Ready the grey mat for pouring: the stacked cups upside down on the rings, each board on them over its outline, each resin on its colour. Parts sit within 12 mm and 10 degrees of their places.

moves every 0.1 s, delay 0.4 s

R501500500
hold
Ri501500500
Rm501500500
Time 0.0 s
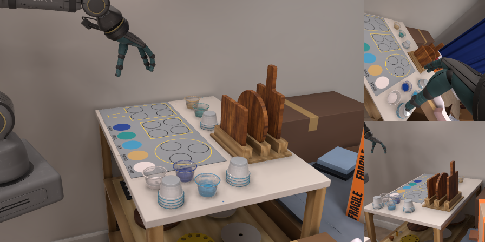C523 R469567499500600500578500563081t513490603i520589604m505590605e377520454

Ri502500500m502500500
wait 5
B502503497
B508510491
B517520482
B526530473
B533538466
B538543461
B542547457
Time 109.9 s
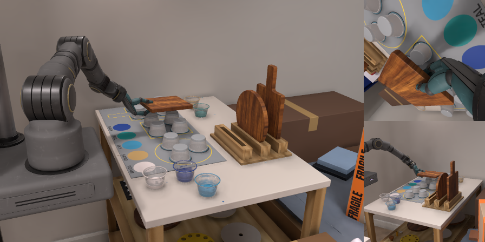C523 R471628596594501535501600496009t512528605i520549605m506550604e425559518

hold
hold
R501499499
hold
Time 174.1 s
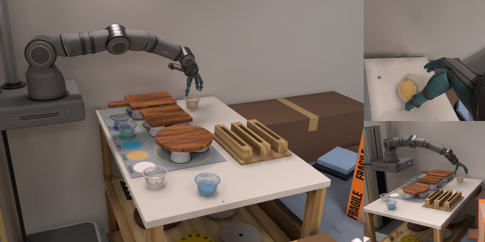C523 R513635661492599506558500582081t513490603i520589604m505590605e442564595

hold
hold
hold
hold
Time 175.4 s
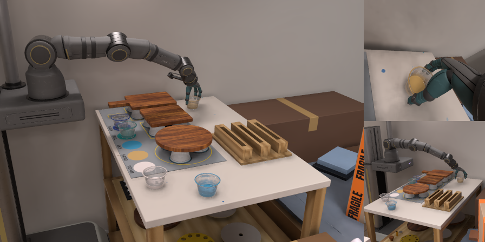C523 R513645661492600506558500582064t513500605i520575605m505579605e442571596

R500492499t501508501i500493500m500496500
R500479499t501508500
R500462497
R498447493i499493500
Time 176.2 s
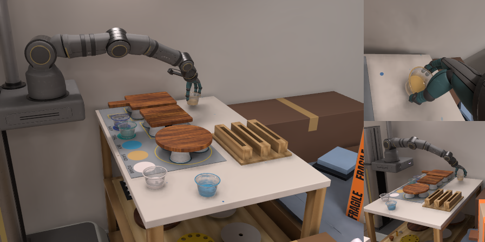C523 R513639661492600506558499582058t513503605i520573605m505575606e442567595

R471489430
R470493428499500501500
R470495427499501501500
R469496427
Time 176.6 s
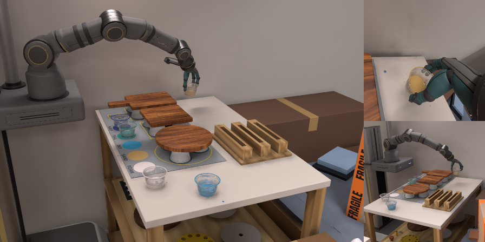C523 R509626650493600506558499581058t513503604i520573605m505575606e440550586

R469497427
R469498427
R470499428
R470500428
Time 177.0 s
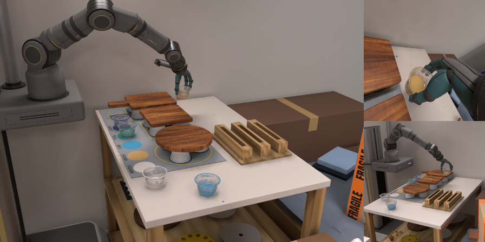C523 R500623628493600506559500581058t513503604i520573605m505575606e435538568

R470501428
R469501428500501501500
R469502429
R469503429
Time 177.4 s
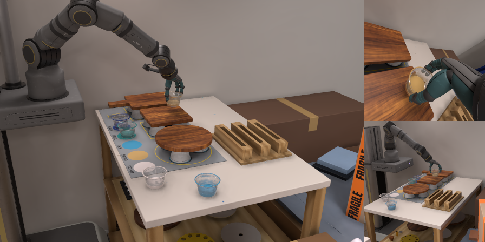C523 R492623608493600506559500581058t513503604i520573605m505575606e426533552

R469505429
R469505429
R469506429500501500500
R469507429
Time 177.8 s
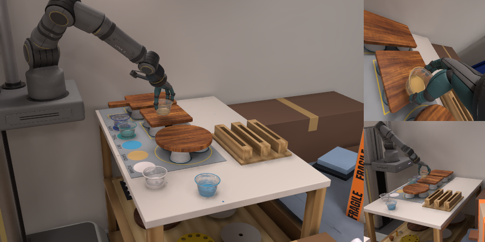C523 R482623583492600506560500580058t513503604i520573605m505575606e414531539

R470512432
R472519436
R477531449
R485543466
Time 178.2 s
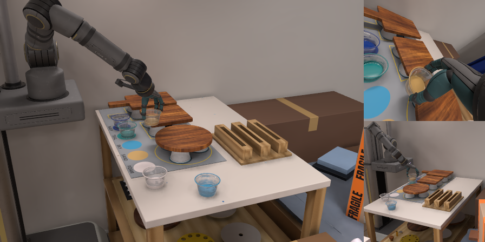C523 R474625564492600506560500580058t513503604i520573605m505575606e402532529

R492548482
R497542493
R499530498
hold
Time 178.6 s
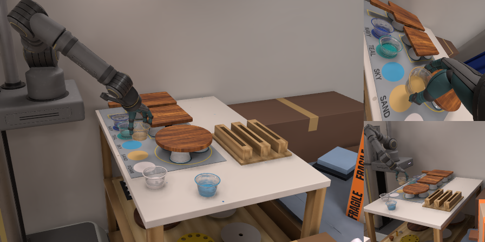C523 R464631542493600506560500580058t513503604i520573605m505575606e393536523

hold
hold
hold
hold
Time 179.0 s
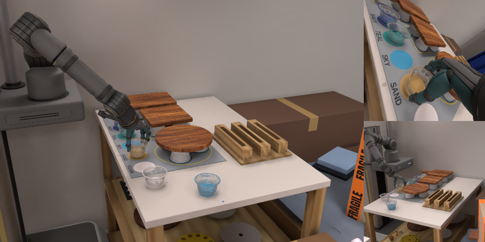C523 R463644539492600506560500580058t513503604i520573605m505575606e395545518

hold
R501501501
hold
hold
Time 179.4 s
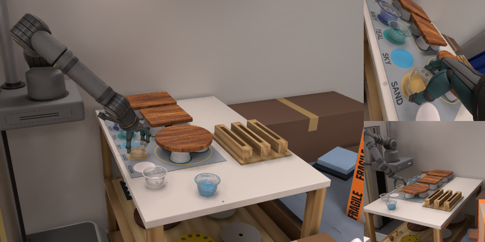C523 R463645539492600506560500580058t513503604i520573605m505575606e396546518

hold
R501500501t501504500i500497500m500499500
Rt500501500i500501500m500501500
R501499501t500499500
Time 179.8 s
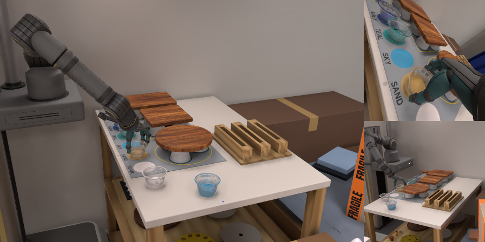C523 R463645539492600506560500580058t513503604i520573605m505575606e396546518

R500498501t500499500i500502500m500502500
Rt500498500i500502500m500503500
R500497501t500497500i500503500m500503500
Rt500492500i500510500m500508500
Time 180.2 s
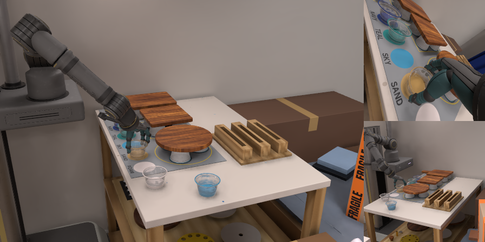C523 R463645539492600506560500580059t513502604i520573605m505575606e396546518

R501496500t500489499i500511500m500512500
R501488500t500492499
R501478498500501500500i500505499
R505468489499504498500i500503499
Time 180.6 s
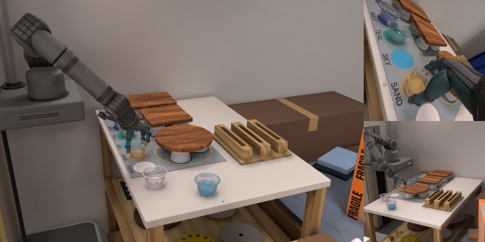C523 R463644539492600506560500580066t513499604i520576605m505578606e395546518

R509465476497508496500
R515474459494513494500
R520486446492517492500
R524496437491520492500
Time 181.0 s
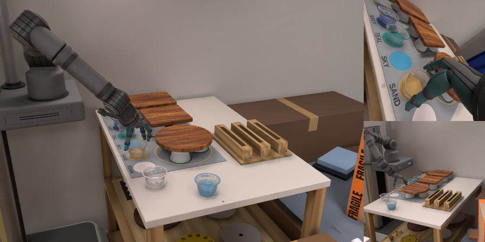C523 R463640539492600506561500579081t513490603i520588605m505589606e395544519

R526502433490521491500
R527504432489522492500
R528506434489521492500
R526506442489519493500
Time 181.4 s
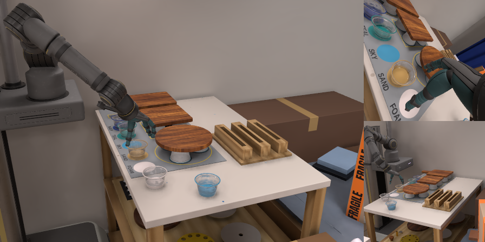C523 R467633529498600502569500572081t513490603i520589604m505590606e391539520

R522506452491516495500
R515504468493511497500
R509502483496506498500
R504500493
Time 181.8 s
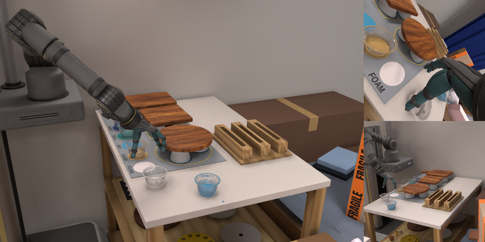C523 R477634506507599490585500553081t513490603i520589604m505590606e392543519

hold
hold
hold
R494498513501496501500
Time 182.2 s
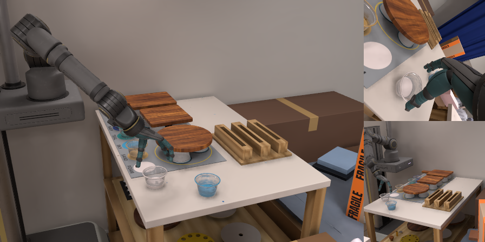C523 R481635495509598482590500543081t513490603i520589604m505590606e396546518

R488497526503492502500
R480496543505488503500
R475496553507485504500
R475498555507484505500
R477499549507486505500
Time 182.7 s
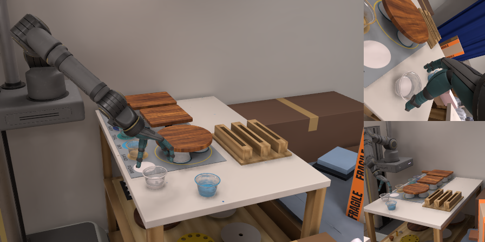C523 R482635495509598482591500542081t513490603i520589604m505590606e395546518

R485500533505490503500
R491500519
R497500508
hold
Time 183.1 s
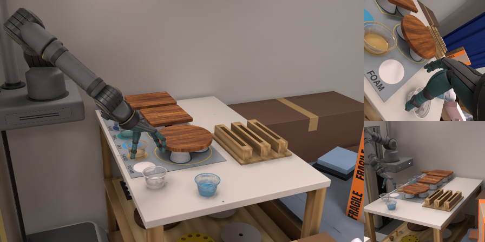C523 R474634510508599489584500555081t513490603i520589604m505590606e391542519

hold
hold
R500489500
R501478499
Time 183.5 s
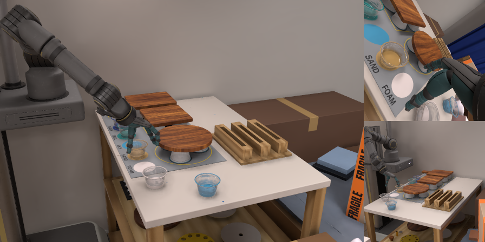C523 R470634518506600493579500562081t513490603i520589604m505590606e389540519

R503471491499504500500
R507472482497508499500
R512484470496513498500
R516499461495517497500
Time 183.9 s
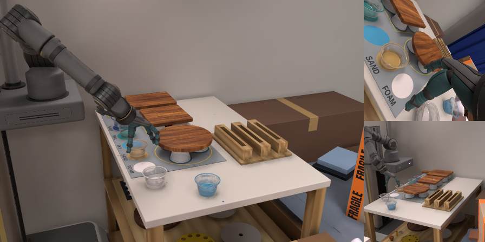C523 R470633518506600493578500562081t513490603i520589604m505590606e389540520

R521514456494519496500
R523524457493520496500
R522526462493518497500
R519524469494516498500
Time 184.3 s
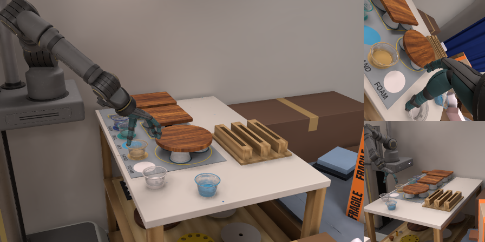C523 R472625512506599490583500555081t513490603i520589604m505590606e388535522

R514516480
hold
hold
R501501499
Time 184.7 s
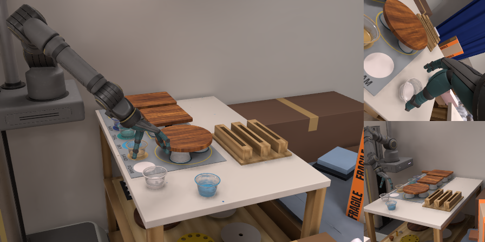C523 R478631500507598484592500539081t513490603i520589604m505590606e393540520

hold
hold
hold
R501510500
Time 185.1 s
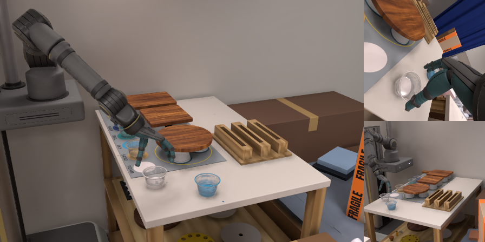C523 R482635495506598480595500531081t513490603i520589604m505590606e397543520

R501520499
R501529499
R501530499
R500523500
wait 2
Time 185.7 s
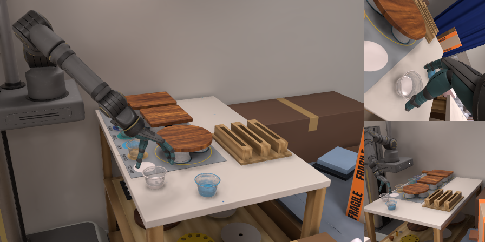C523 R482637495506598480595500531081t513490603i520589604m505590606e397545519

hold
hold
R501500501
Rt500502501i500497501m500497500
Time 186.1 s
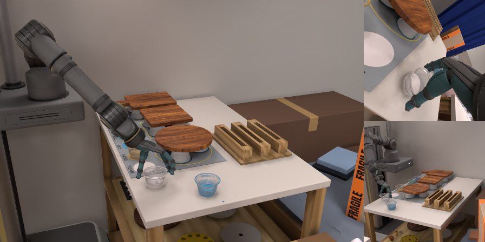C523 R482645495506598480595500531081t513490603i520589604m505590606e398550517

Rt500508501i500492501m500492500
Rt500511501i500488501m500488500
Rt500512501i500488500m500489500
Rt500507501i500489500m500489500
Rt500498500i499501500m500501500
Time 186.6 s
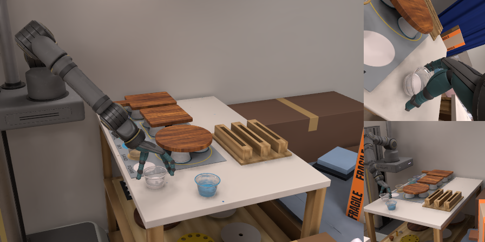C523 R482645495507598480595500531081t513490604i520588605m505588606e398550517

Rt500499500i499502501m500501500
Rt500502501i499503501
R500498501t500509500i500495500m500495499
R500488501t500508500
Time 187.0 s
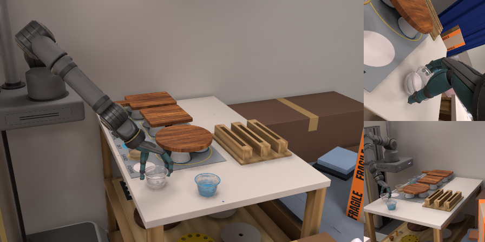C523 R482645495506598480595500531063t513500606i520576605m505577606e398550517

R500475501
R500458502500501500500
R498448506500503500500t500504500i500497500m500496500
R492451520500507500500t500505500
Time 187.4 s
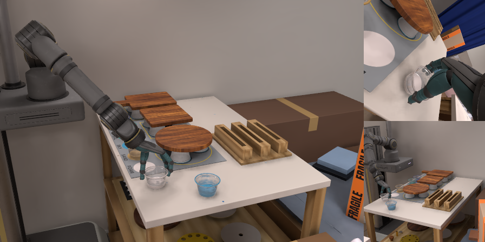C523 R482645495506598480595500531062t513502606i520576606m505576605e398550517

R486462536500511500500i500497500m500496500
R480479550500515500500i500496500m500496500
R476495557500518500500t500506500
R476514555500517501500m500496500
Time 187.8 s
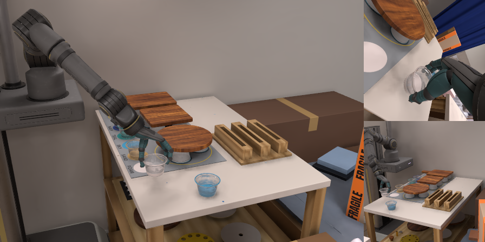C523 R482635495507598480595500530059t513503605i520574606m505575605e397543520

R479529548500515501500
R485541533500510501500
R492545519
R496541509
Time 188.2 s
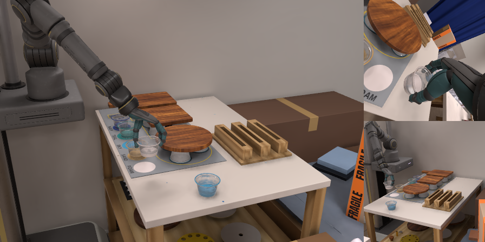C523 R476627510504598479599499514058t513503605i520573606m505574605e394528529

R499532504500501500500
R500520501
hold
hold
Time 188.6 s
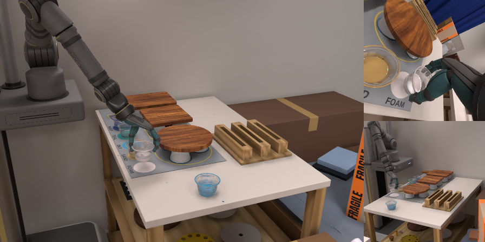C523 R471638520501598479600500503058t513503605i520573606m505574605e398527532

hold
hold
R500499500t500505500
Rt500502500i500499500m500499500
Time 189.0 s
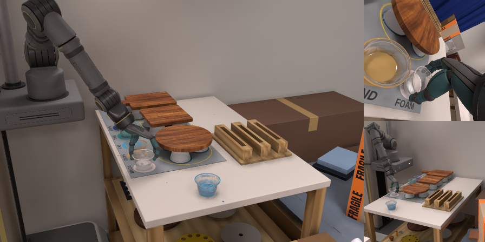C523 R471645520501598479600500503058t513503605i520573606m505574605e401533528

R500498500t500499500i500501500m500501500
R500497501t500499500i500502500m500502500
Rt500498500i500502500m500502500
R501497501t500498500i500503500m500503500
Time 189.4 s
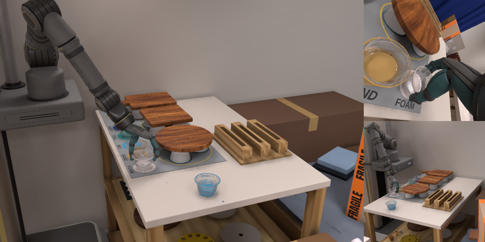C523 R471645520501598478600500503058t513503605i520573606m505574605e401533528

Rt500494500i500507500m500507500
R501496500t500489499i500512499m500512500
R501488500i500511499m500511500
R502478498501501500500
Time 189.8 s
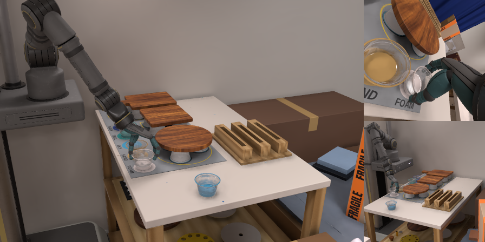C523 R470644520501598479600500503062t513501605i520575606m505576605e401533528

R511472491504505500500i500503499m500503500
R522472483507510500500
R534480474510514499500t500499500
R542489468513518499500
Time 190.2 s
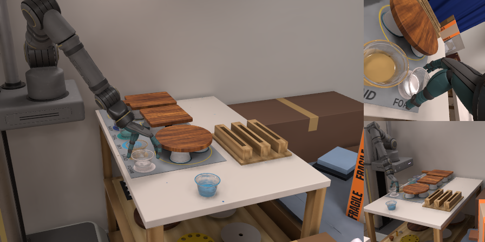C523 R471643520501598478600500503081t513492604i520586605m505586605e401531529

R545496465514520498500
R546499464515520497500
R546500465514521496500
R545501465514521495500
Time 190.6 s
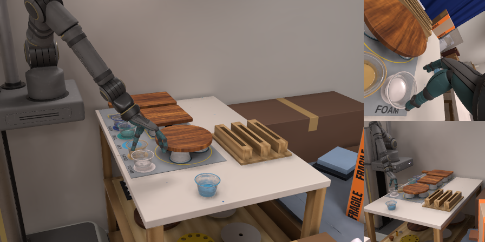C523 R477635515499599486600500493081t513490603i520586605m505589605e402528533

R543501465514521494500
R542501466513521493500
R541501466513521492500
R540501467512521492500
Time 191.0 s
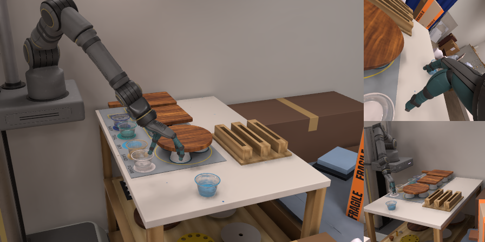C523 R491635505500600502596501471081t513489603i520585605m505589605e412534534

R539501468512521491500
R537500469511521491500
R532500473510519491500
R527500478508516492500
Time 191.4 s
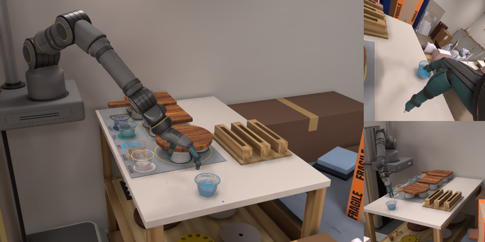C523 R504635495509598516587501450081t513489603i520585605m505589605e421544534

R518500486
hold
hold
R502499500500501499500
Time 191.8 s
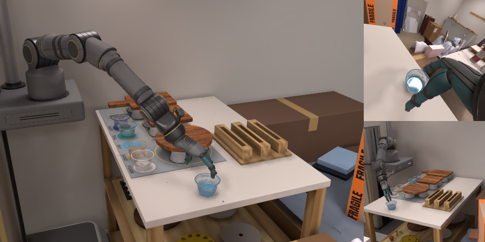C523 R516635486522594525574501433081t513489603i520585605m505589605e428558535

hold
hold
R502509502
R503519504
